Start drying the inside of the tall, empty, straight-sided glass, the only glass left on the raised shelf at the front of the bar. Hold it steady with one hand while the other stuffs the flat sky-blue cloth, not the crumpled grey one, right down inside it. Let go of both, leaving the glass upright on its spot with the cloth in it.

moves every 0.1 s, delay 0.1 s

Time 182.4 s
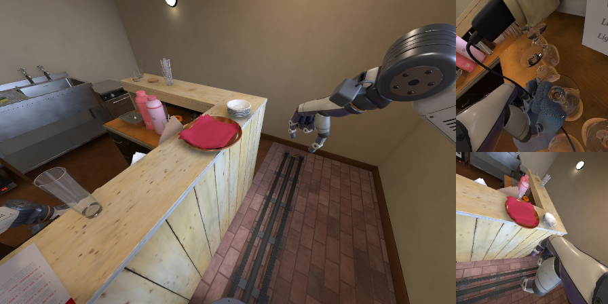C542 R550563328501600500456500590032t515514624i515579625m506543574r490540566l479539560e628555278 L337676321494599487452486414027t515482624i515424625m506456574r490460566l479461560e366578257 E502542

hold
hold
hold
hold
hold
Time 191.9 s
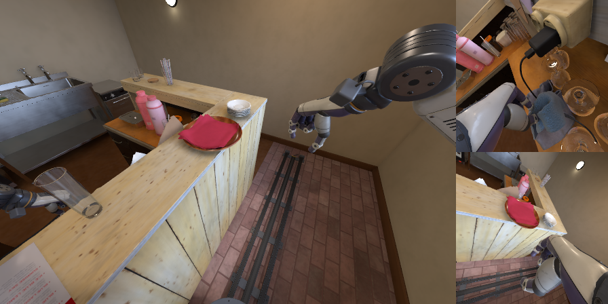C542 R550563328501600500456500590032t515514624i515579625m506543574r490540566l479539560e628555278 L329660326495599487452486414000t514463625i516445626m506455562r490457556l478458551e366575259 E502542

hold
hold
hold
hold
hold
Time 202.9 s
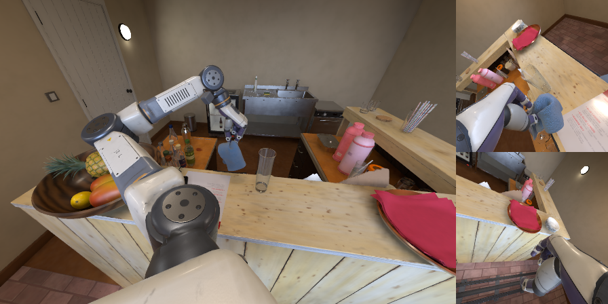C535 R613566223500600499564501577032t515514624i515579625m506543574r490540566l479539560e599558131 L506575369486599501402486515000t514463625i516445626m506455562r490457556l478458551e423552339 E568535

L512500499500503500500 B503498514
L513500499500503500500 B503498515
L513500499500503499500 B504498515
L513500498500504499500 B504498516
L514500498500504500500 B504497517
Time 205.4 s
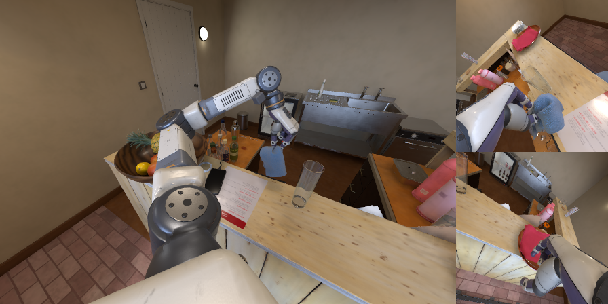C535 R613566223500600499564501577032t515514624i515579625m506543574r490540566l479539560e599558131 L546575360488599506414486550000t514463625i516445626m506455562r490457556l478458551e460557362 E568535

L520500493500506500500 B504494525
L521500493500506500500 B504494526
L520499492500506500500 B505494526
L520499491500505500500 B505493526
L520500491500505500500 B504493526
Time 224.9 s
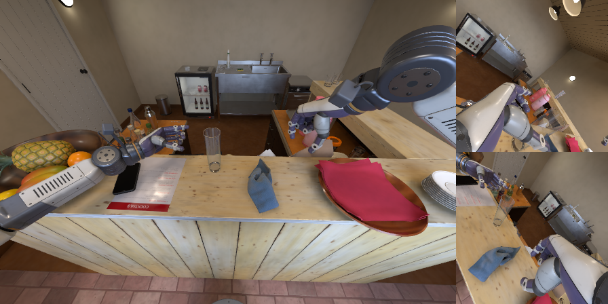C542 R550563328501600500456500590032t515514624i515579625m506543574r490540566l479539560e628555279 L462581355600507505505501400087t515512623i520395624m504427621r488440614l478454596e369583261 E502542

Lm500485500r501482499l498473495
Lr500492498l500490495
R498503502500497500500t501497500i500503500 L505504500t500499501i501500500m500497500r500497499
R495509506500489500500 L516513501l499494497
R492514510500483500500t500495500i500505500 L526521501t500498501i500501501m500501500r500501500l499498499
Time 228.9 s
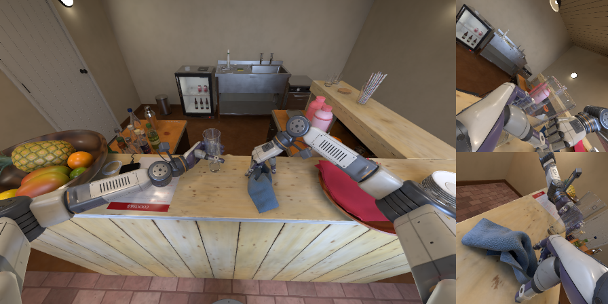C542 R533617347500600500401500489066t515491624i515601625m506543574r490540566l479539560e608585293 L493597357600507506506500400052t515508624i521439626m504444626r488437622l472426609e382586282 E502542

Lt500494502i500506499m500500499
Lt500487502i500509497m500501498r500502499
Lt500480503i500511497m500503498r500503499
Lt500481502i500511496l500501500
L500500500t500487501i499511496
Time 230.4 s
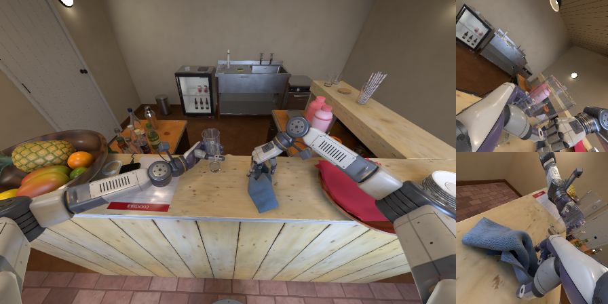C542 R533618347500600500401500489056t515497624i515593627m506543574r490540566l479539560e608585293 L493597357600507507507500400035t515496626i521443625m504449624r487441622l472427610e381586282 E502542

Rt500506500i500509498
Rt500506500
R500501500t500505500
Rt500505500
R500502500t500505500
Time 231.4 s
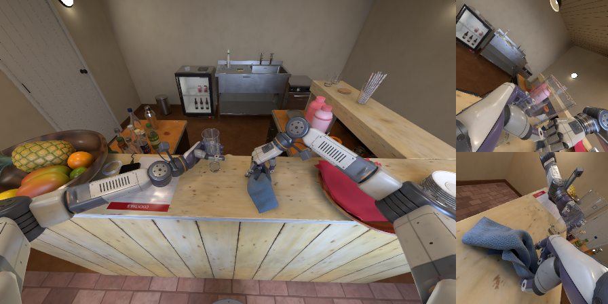C542 R533619347500600500401500489044t515513624i515601625m506543574r490540566l479539560e608585293 L493597357600507507507500400035t515496626i521443625m504449623r487442621l472427610e381586282 E502542

hold
Rt500502500
R500501500t500502500
Rt500505500i500492502m500500499r500500499l500500499
R500502500t501515498i500482503m500500497r500500497l500500497
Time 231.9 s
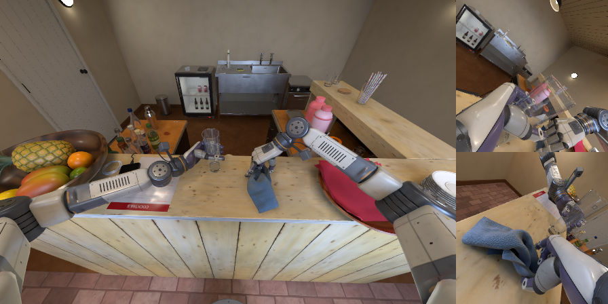C542 R533619347500600500401500489042t515516624i515601625m506543574r490540566l479539560e608585293 L493597357600507507507500400035t515496626i521443625m504449623r487442621l472427610e381586282 E502542

Rt502523495i501473503
R500502500t502520495i501478501m500500497r500500497l501500497
R500503500t501513496i501486498m500500497r500500497l501501498
R500503500t501524495i503470487m500500497l501501498
R501503500t501529494m500500497r500500497l500500498
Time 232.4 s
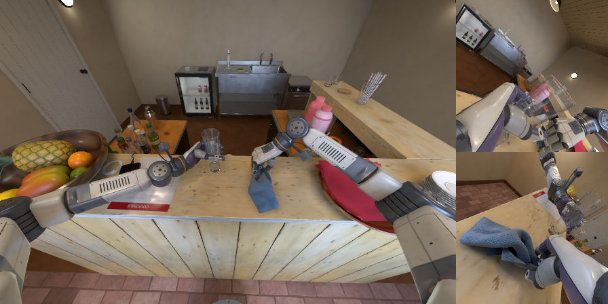C542 R533618347499600500401499489004t517539620i516573629m506544570r490540562l479540556e608585293 L493597357600507507507500400035t515496626i521443625m504449623r487442621l472427610e382586282 E502542

Ri503478490m500500497r500500497l500500498 Lt500492501i499510497m500501500
Ri503479492m500500497l500500498
Rm500500497r500501497l500501498
Rt501517491m500500497l500501498
Rt502517491m500501498
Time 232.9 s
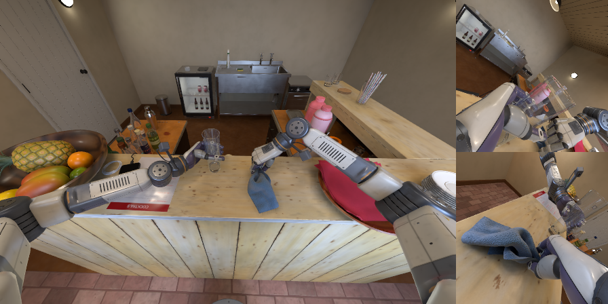C542 R533619347500600500401500489000t516551622i515571626m506544565r491540558l479540553e608585293 L493597357600507507507500400037t515497626i521442625m504449624r487442621l472427610e381586282 E502542

Rm500501498r499501499l500501499
R500498500501500500500l500501499
R499490498r499501499
R499481496503501500500r500502499
R498475493506502500500
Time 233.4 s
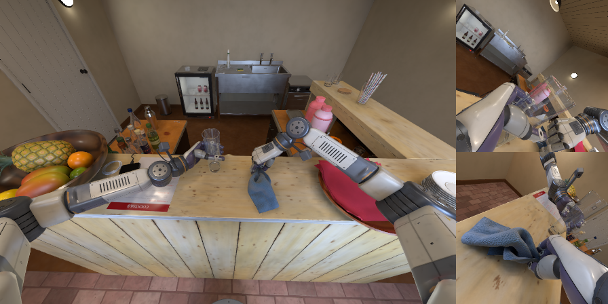C542 R533617346500600500401500489000t516551621i515571626m506545563r490542556l478542551e609585292 L493597357600507507507500400037t515497626i521442625m504449624r487442621l472427610e381586282 E502542

R497472490510503500500
R495470488513505500500
R494469486516506500500
R493469485517506500500
R493469486518506499500
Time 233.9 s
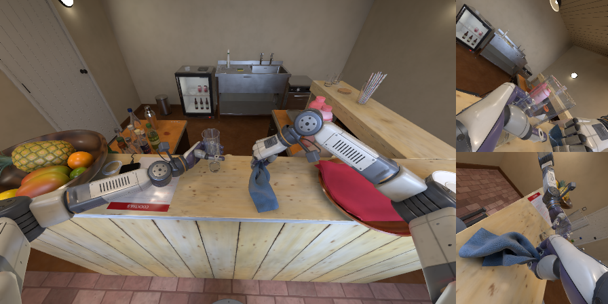C542 R531604342501598518400502495000t515551621i515571626m506545563r490543556l478542551e614581289 L493597357600507507507500400037t515497626i521442625m504449624r487442621l472427610e381586282 E502542

R493469488517506499500
R492469490516505500500
R491468492515505500500
R491467495515505500500
R490467497514505500500
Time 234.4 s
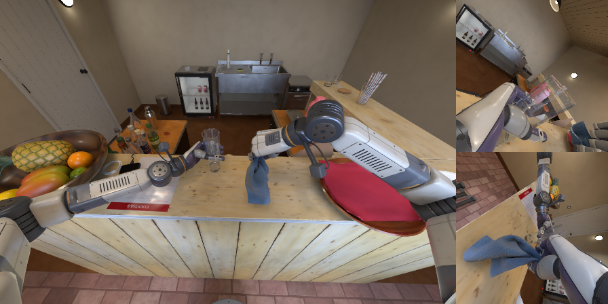C542 R528588337505589545400503505000t514551622i515571626m506545563r490543556l478542551e618575287 L493597357600507507507500400037t515497626i521442625m504449624r487442621l472427610e381586282 E502542

R490467498513504500500
R490467499513504499500
R490467499513504499500
R490467499513504499500
R491472499511504500500e490483511
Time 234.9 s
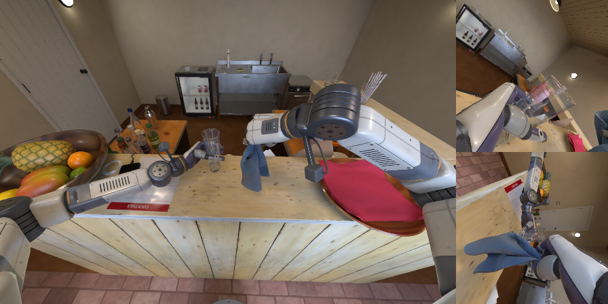C542 R523572337510577563401501513000t514551622i515570626m506545563r490543556l478542551e615569293 L493597357600507507507500400037t515497626i521442625m504449624r487442621l472427610e381586282 E502542

R495485499 Lt499490501i499510497m501500500r501501500
hold
R501500500
hold
hold
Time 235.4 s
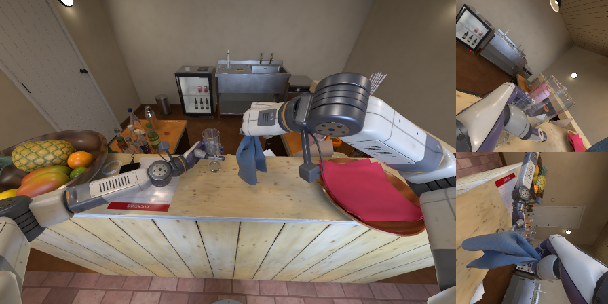C542 R521564337512570570401500517000t514550622i515570626m506545563r490543556l478542551e612564296 L493597357600507507507500400037t515497626i520442625m505449624r488442622l472427610e381585282 E502542

hold
hold
hold
hold
hold
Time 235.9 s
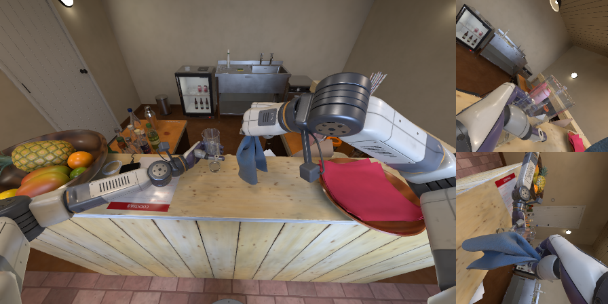C542 R521564337512571570401500517000t514550622i515570626m506545563r490543556l478542551e612564295 L493597357600507507507500400037t515497626i520442625m505449624r488442622l472427610e381585282 E502542

hold
hold
hold
hold
hold
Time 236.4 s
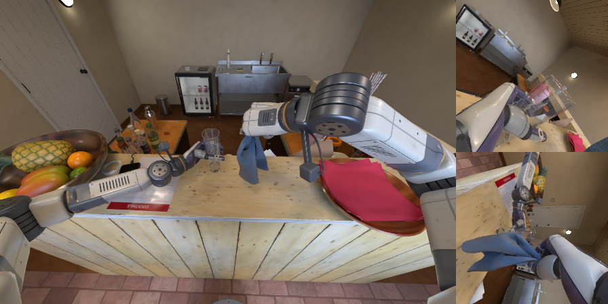C542 R521564337512571570401500517000t514550622i515570626m506545563r490543556l478542551e612564295 L493597357600507507507500400037t515497626i520442625m505449624r488442622l472427610e381585282 E502542

hold
Lt501491501m499499501
hold
Lm500502499
hold
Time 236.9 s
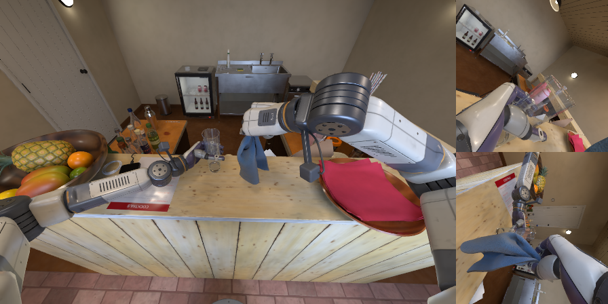C542 R521564337512571570401500517000t514550622i515570626m506545563r490543556l478542551e612564295 L493597357600507507507500400037t515497626i520442625m504448625r488442622l472427610e381585282 E502542

hold
hold
hold
hold
hold
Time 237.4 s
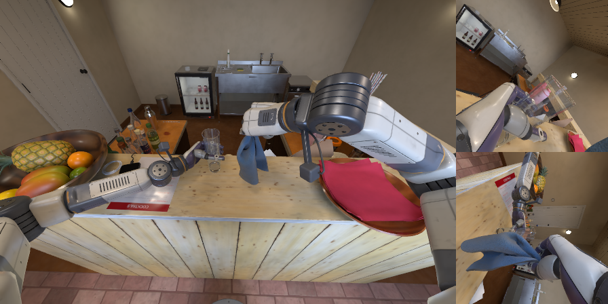C542 R521564337512571570401500517000t514550622i515570626m506545563r490543556l478542551e612564295 L493597357600507507507500400036t516497626i520442625m505449624r488442622l472427610e381585282 E502542

hold
hold
hold
hold
R496486503503500500500
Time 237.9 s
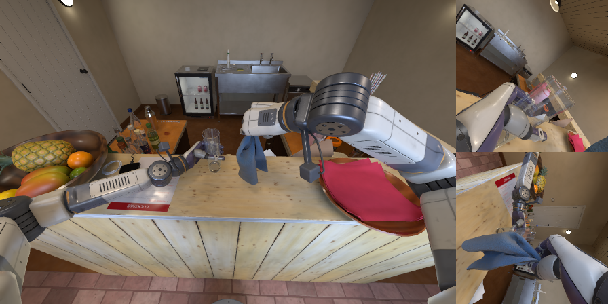C542 R521564337512571570401500517000t514550622i515570626m506545563r490543556l478542551e612564295 L493597357600507507507500400036t516497626i520442625m505449624r488442622l472427610e381585282 E502542

R493472507505500499500 Lt500491501m499500500r500502499
R491463509507500499500
R490464508507500499500
R491463508507500499500
R491463508507500499500
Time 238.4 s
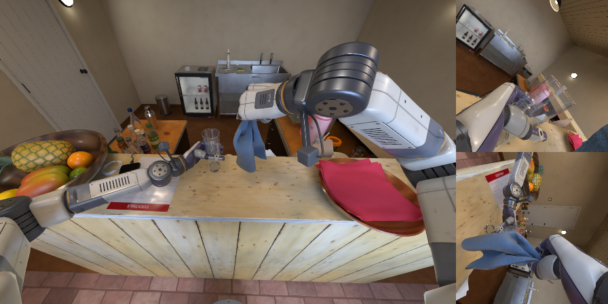C542 R518552340513565575401500517000t514550622i515570626m506545563r490543556l478542551e608558299 L493597357600507506507500400036t516497626i520442625m504449624r488442621l472427610e382586282 E502542

R490465508507500499500
R489469509506500499500
R486475510506500499500
R482480511506500499500
R479487512506500499500
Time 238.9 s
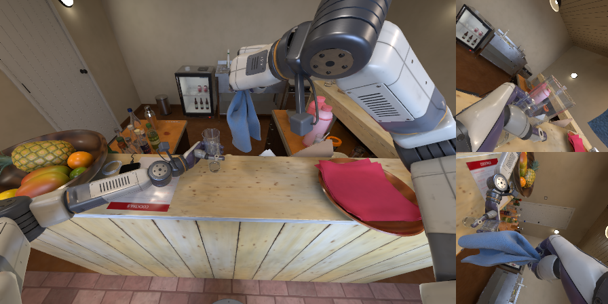C542 R513536345514557581401500517000t514550622i515570626m506545563r490543556l478542551e600548304 L493597357600507507507500400036t516497626i520442625m504449624r488442621l472427610e381586282 E502542

R477491513505500499500
R475496514504500499500
R474497514504500500500 Lt499491501i500510497m501500500r500501500
R473498514505500500500
R474497513505499500500
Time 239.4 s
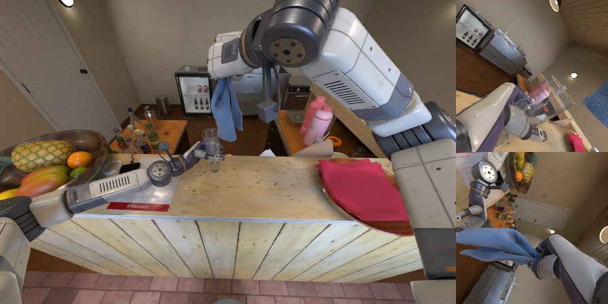C542 R502531351515550585401500517000t514550622i515570625m506545563r490543556l478542551e589544309 L493597357600507507507500400036t516497626i521442625m504449624r488442621l472427610e381586282 E502542

R474497513505499499500 L500500500
R476497513504500499500
R484499509
R493500504501500500500 Lm500502499
hold
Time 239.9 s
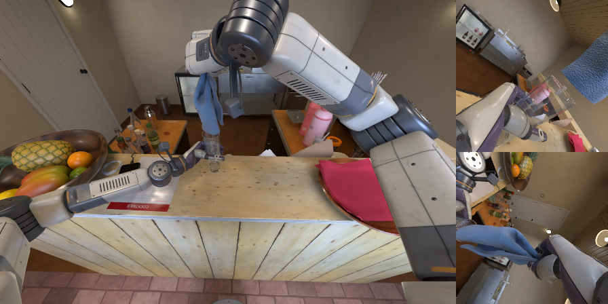C542 R490530357516544588401501517000t514550622i515570625m506545563r490543556l478542551e579543312 L493597357600507507507500400037t515497626i521442625m505449624r488442622l472427610e382585282 E502542

hold
hold
hold
hold
hold
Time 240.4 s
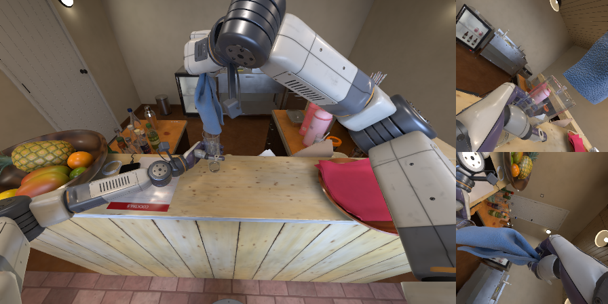C542 R490530358515544589401500517000t513550622i515570625m506545563r490543556l478542551e579543312 L493597357600507507507500400037t515497626i521442625m504449624r488442622l472427610e381585282 E502542

hold
hold
hold
hold
hold
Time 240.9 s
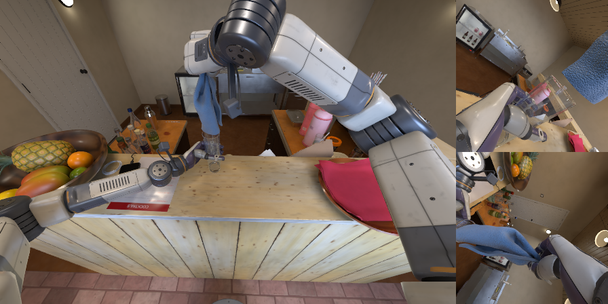C542 R490530357515544589401500517000t513550622i515570625m506545563r490543556l478542551e579543312 L493597357600507507507500400037t515497626i521442625m504449624r488442622l472427610e381585282 E502542

hold
Lm500500499
hold
hold
hold
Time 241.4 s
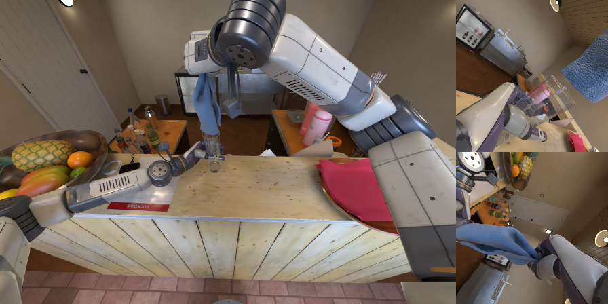C542 R490530358515544589401500517000t514550622i515570625m506545563r490543556l478542551e579543312 L493597357600507507507500400037t515497626i521442625m504449623r488442622l472427610e381585282 E502542

hold
hold
hold
hold
Lm500500501
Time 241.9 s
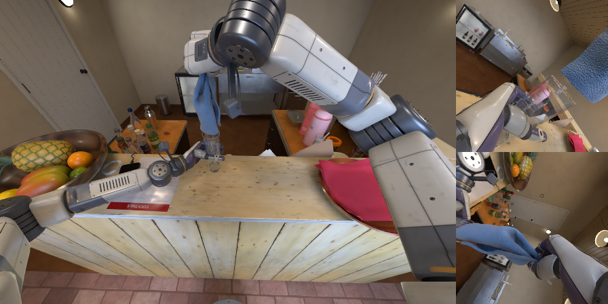C542 R490530358515544589401500517000t514550622i515570625m506545563r490543556l478542551e579543312 L493597357600507507507500400037t515497626i521442625m504449623r488442622l472427610e381585282 E502542

hold
hold
R498499502497500496500 Lm500502499
R496500505494500492500
R495500506492500490500
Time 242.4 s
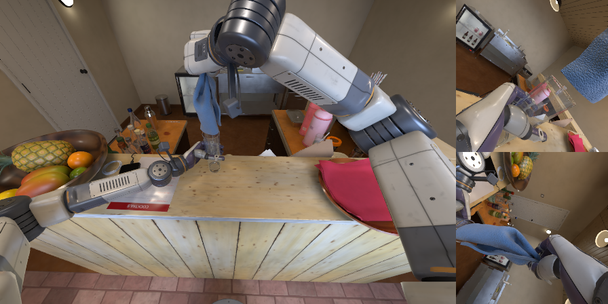C542 R490530358516545588401502517000t514550622i515570625m506545563r490543556l478542551e578542312 L493597357600507507507500400037t515497626i521442625m504449624r488442622l472427610e381585282 E502542

R495500506492500489500
R495500506492500489500
R495500505492500490500
R496500505492500490500
R496500506492500489500
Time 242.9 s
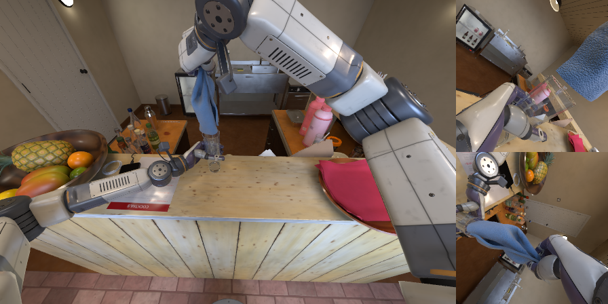C542 R488530360525552582404522515000t515550622i515570625m506545563r490543556l478542551e570535312 L493597357600507507507500400037t515497626i521442625m504449624r488442622l472427610e381585282 E502542

R495500506492499489500
R495500506493500490500
R497500503495500494500
hold
hold
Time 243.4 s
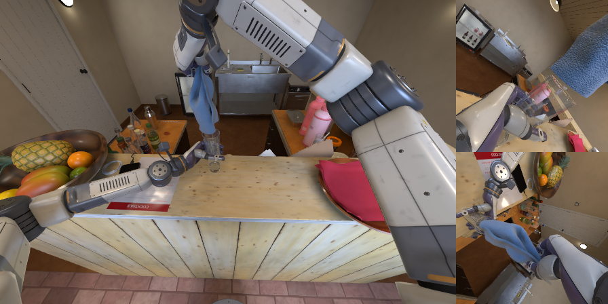C542 R486530363533557575409539511000t516550622i515570625m506545563r490543556l478542551e561529311 L493597357600507507507500400037t515497626i521442625m504449624r488442622l472427610e382585282 E502542

hold
hold
hold
Lt500490501m499500500
hold
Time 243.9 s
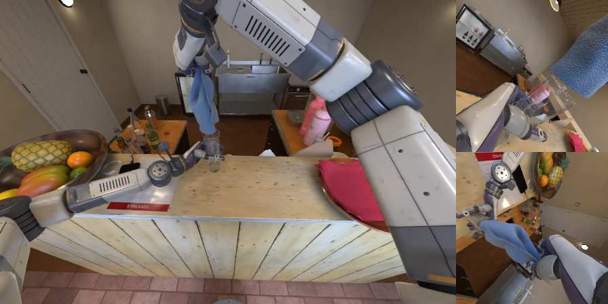C542 R486530363533558575408539511000t516550622i515570625m506545563r490543556l478542551e561529311 L493597357600507507507500400037t515497626i521442625m504449624r488442622l472427610e381585282 E502542

hold
hold
hold
hold
hold
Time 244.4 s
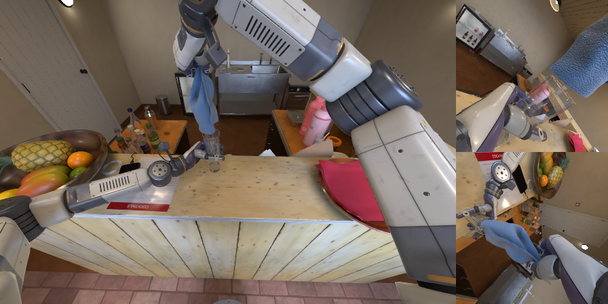C542 R486530363533558575408539511000t516550622i515570625m506545563r490543556l478542551e561529311 L493597357600507507507500400036t516496626i521442625m503449624r488442622l472427610e381585282 E502542

hold
hold
hold
hold
hold
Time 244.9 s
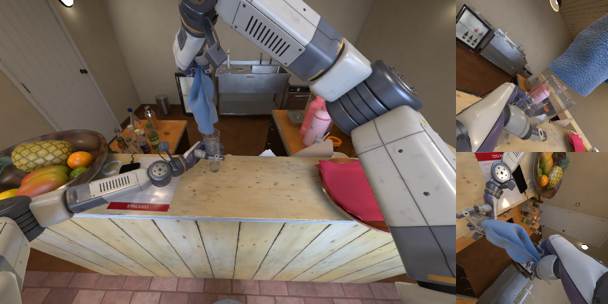C542 R486530363533558575408539511000t516550622i515570625m506545563r490543556l478542551e561529311 L493597357600507507507500400036t516496626i521442625m503449624r488442622l472427610e381585282 E502542

hold
hold
hold
hold
hold
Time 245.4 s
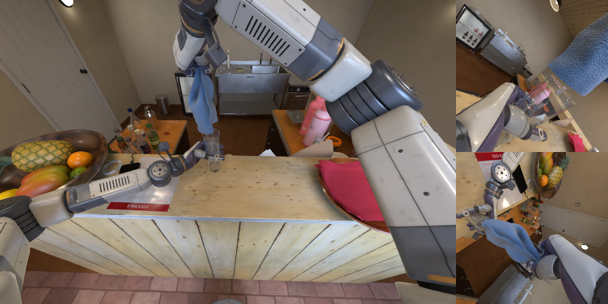C542 R486530363533558575408539511000t516550622i515570625m506545563r490543556l478542551e561529311 L493597357600507507507500400036t516496626i521442625m503449624r488442622l472427610e381585282 E502542

hold
R504500499 Lt499491501m501500500r500502499
R508501498
R511501497
R511501497500500499500
